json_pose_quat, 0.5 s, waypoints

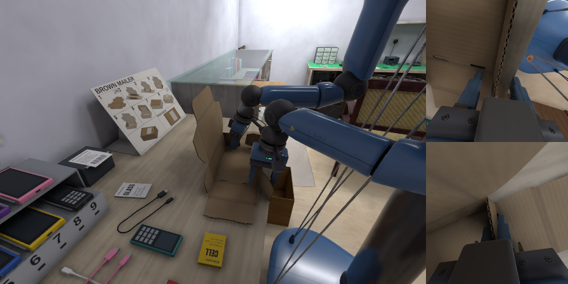R 460 -107 838, 28 -5 -96, -9 -100 3, 7. L 314 93 850, 11 1 -99, -98 -15 -11, 52. Base. Camera 266 567 1266, 34 -79 -51, -93 -37 -3
{"right": {"position": [0.460, -0.107, 0.838], "rotation": [0.021, 0.989, -0.040, 0.141], "gripper": 0.007}, "left": {"position": [0.314, 0.093, 0.850], "rotation": [0.042, -0.756, 0.652, -0.040], "gripper": 0.052}, "base": [0.000, 0.000, 0.000]}

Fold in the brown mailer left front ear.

{"right": {"position": [0.459, -0.108, 0.832], "rotation": [0.014, 0.987, -0.045, 0.155], "gripper": 0.000}, "left": {"position": [0.340, 0.135, 0.852], "rotation": [0.042, -0.753, 0.655, -0.043]}, "base": [0.000, 0.000, 0.001]}
